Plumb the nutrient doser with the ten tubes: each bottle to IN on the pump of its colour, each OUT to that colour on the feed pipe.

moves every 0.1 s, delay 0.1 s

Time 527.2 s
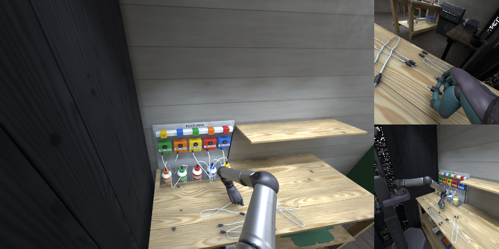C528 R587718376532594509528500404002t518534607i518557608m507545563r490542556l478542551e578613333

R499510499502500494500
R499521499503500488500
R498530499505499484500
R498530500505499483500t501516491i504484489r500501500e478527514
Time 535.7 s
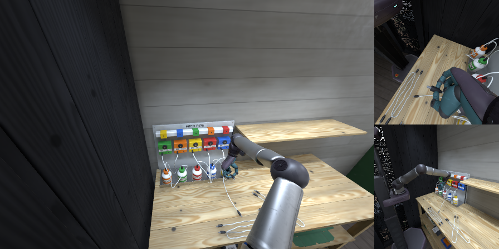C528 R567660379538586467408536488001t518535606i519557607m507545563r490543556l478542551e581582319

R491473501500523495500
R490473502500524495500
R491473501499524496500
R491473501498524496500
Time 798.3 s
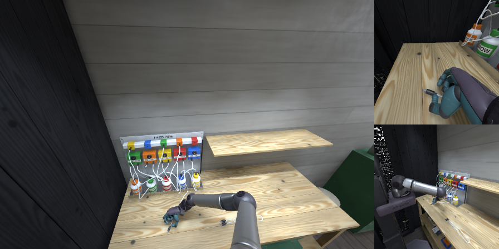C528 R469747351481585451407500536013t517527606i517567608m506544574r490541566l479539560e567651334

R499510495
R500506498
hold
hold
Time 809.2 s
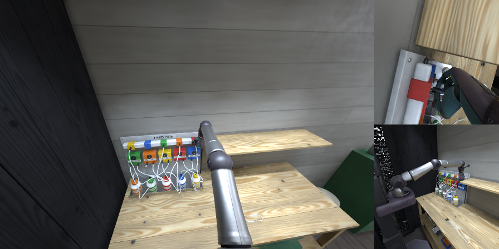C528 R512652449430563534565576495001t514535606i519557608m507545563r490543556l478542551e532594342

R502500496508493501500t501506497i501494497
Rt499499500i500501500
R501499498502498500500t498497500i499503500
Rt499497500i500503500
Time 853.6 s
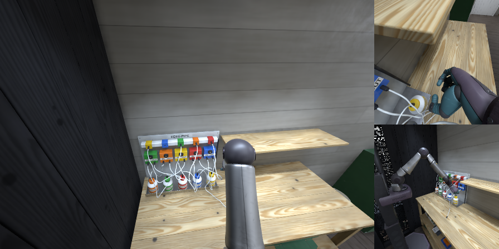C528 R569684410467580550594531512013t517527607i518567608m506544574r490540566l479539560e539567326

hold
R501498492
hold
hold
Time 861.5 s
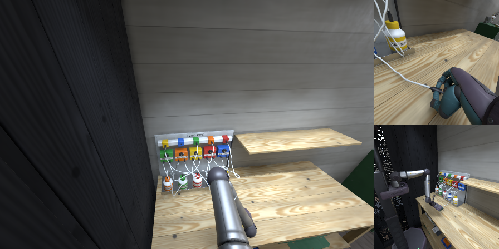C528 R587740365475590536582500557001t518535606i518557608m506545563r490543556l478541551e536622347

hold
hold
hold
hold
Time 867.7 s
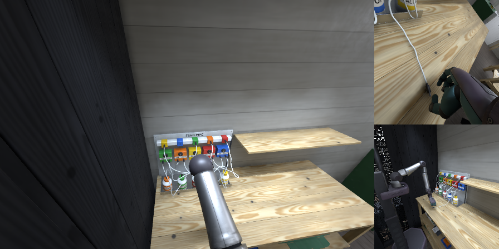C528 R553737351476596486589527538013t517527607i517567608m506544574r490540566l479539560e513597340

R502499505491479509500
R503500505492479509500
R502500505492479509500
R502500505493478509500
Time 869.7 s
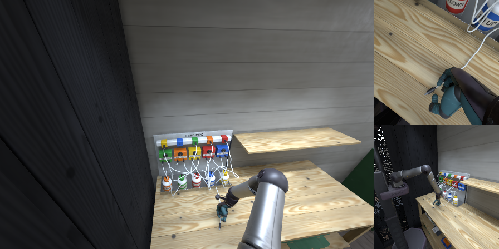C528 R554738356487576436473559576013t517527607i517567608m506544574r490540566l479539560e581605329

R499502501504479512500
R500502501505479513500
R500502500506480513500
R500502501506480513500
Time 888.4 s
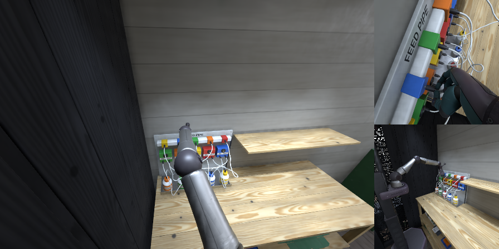C528 R484652441437567539575565509000t517538606i519555609m507545563r490543556l478542551e499581330

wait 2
R499496511
R499496512
R499496513
R500497511
R500496512
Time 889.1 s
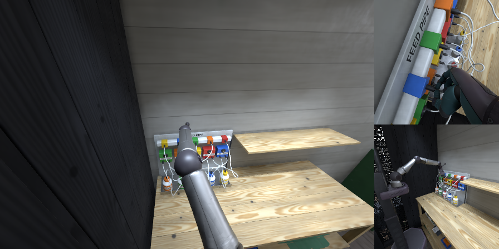C528 R484651442437567539575566509000t516539606i519555609m507545563r490543556l478542551e499582330

R500496513
hold
hold
hold
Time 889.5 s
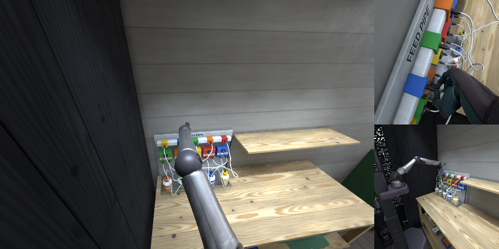C528 R484651442437567539575565508000t516539606i519555609m507545563r490543556l478542551e500583332

R502497502
R503498493t505524481i506474479
R503499491t504517489i505482486m500500502r500500502l500499501
Rt502502496i501498495m500500506r500498506l501499503
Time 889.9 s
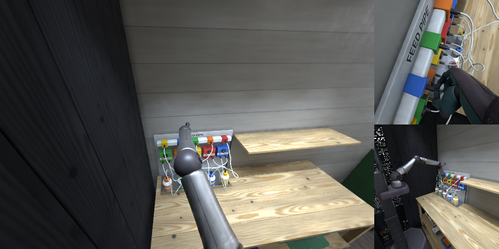C528 R484651440437567540575566509000t517539606i519555609m507545563r490543556l478542551e499581328

Rt501490500i499510499m500499509l501497506
Rt500488500i499513499m500499506r500498508l501498507
Rt499487502i498513501r500499506
Rt499495501i499505501m499500503r501499505
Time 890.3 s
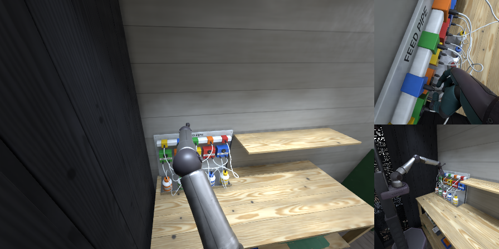C528 R485651438437567540575565510009t518530606i518564607m507543571r490540564l479539557e499578326

Ri500501500r500500502l500500501
R501499499i500499500l500500501
R504496496m500500501r500501499
R508492492
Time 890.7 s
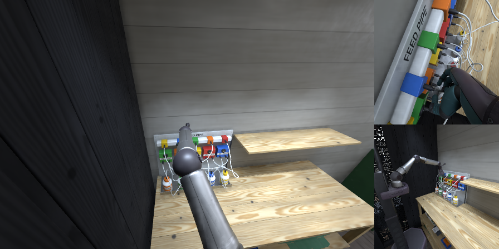C528 R485651438437567539575565510013t517527607i517567608m506543574r490540567l479539559e499578326

R514487484r500500499
R518483475
R520482461
R520483450
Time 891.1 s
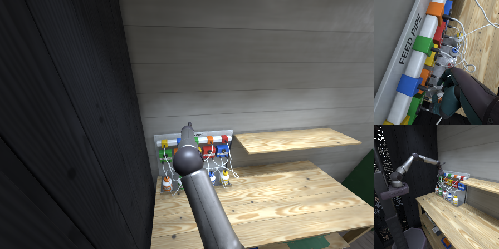C528 R489647433437567540575566510013t517527607i517567608m506543574r490540566l479539560e500573322

R520482443500500499500
R521480441501500497500
R526480443501501496500
R532483446501501496500
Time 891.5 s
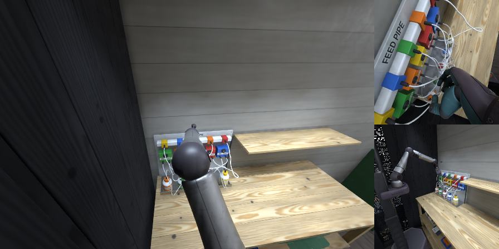C528 R495641415438567540576564510013t517527607i517567608m506543574r490540566l479539560e501558308

R540486451501501497500
R546490455501501497500
R550493459501501497500
R553496462501501496500
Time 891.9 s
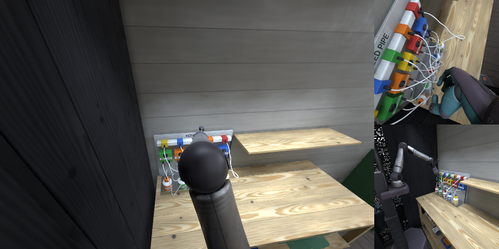C528 R508637399441569542579561510013t517527607i517567608m506543574r490540566l479539560e507547294

R556498466
R557500469501500496500
R559502472501501496500
R560504474501501496500
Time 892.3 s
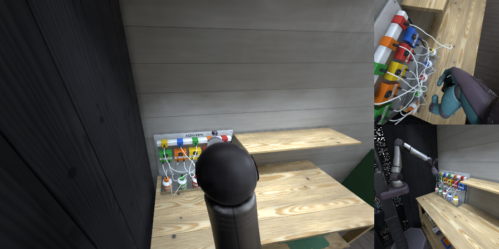C528 R526636388444571544581558511013t517527607i517567608m506543574r490540566l479539560e515541286

R560506476501501497500
R560507478502501497500
R561508480502501496500
R562510482502501496500
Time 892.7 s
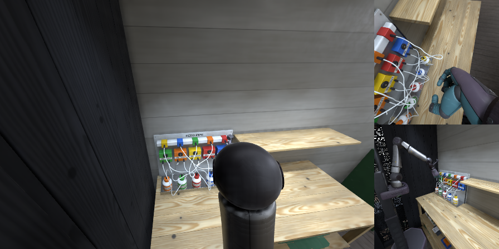C528 R546638381447572545583554511013t517527607i517567608m506543574r490540566l479539560e521539283

R562511484501501496500
R558512486501501497500
R542509491
R523505495
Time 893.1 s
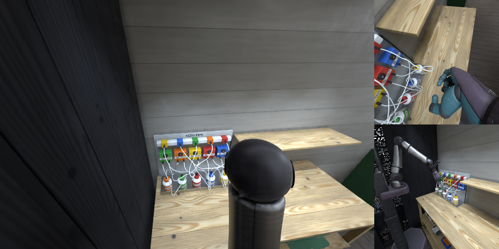C528 R566642376451573547585551511013t517527607i517567608m506543574r490540566l479539560e527540286

hold
R501500498500500499500
hold
hold
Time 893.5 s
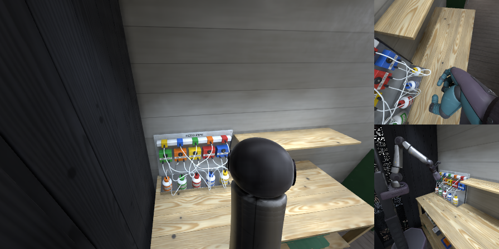C528 R570643375451573547586550511013t517527607i517567608m506543574r490540566l479539560e529540288

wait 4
R499499499
hold
hold
hold
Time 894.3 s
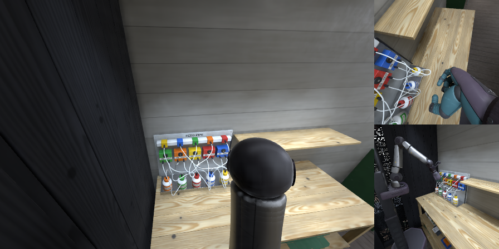C528 R570643375451574547586550511013t517527607i517567608m506543574r490540566l479539560e529540287

hold
hold
hold
hold
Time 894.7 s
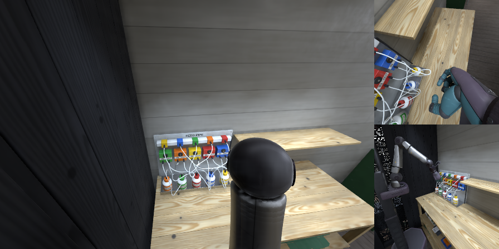C528 R570643375451574547586550511013t517527607i517567608m506543574r490540566l479539560e529540287

hold
hold
hold
hold
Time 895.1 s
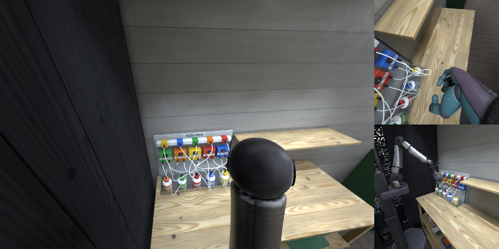C528 R570643375451574547586550511013t517527607i517567608m506543574r490540566l479539560e529540287

done
